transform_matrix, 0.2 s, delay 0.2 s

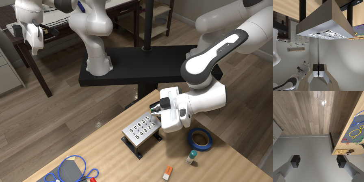R 370 -560 382, 21 -31 -93, 82 57 0, 80. L 592 -61 188, -11 -89 -45, 99 -12 0, 2. Camera 1019 -168 799, -67 5 -74, 7 100 0
right matrix: -0.529 0.822 0.212 0.370 0.761 0.570 -0.310 -0.560 -0.375 -0.003 -0.927 0.382; gripper: 0.080
left matrix: 0.053 0.993 -0.109 0.592 0.448 -0.121 -0.886 -0.061 -0.892 -0.002 -0.451 0.188; gripper: 0.002

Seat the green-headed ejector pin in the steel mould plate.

right matrix: -0.529 0.822 0.211 0.370 0.761 0.570 -0.310 -0.560 -0.375 -0.003 -0.927 0.382
left matrix: 0.052 0.993 -0.110 0.592 0.448 -0.122 -0.886 -0.063 -0.893 -0.003 -0.451 0.179; gripper: 0.000
